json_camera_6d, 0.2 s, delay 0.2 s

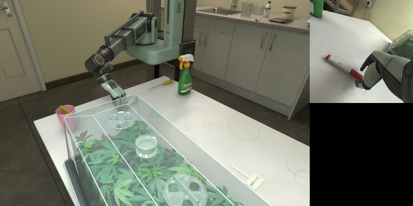R -171 18 988, 0 85 53, 81 31 -50, 20, tips 15 23 124, 15 71 125, 6 44 74, -10 40 66. Camera 566, 0 -85 -53
{"arm": {"position": [-0.171, 0.018, 0.988], "rotation": [0.584, -0.429, 0.689, 0.812, 0.306, -0.497], "gripper": 0.020, "thumb": [0.015, 0.023, 0.124], "index": [0.015, 0.071, 0.125], "middle": [0.006, 0.044, 0.074], "ring": [-0.010, 0.040, 0.066]}}

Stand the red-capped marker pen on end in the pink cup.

{"arm": {"position": [-0.171, 0.028, 0.995], "rotation": [0.584, -0.428, 0.690, 0.812, 0.307, -0.497], "gripper": 0.018, "thumb": [0.015, 0.025, 0.124], "index": [0.015, 0.071, 0.125], "middle": [0.006, 0.044, 0.074], "ring": [-0.010, 0.040, 0.066]}}
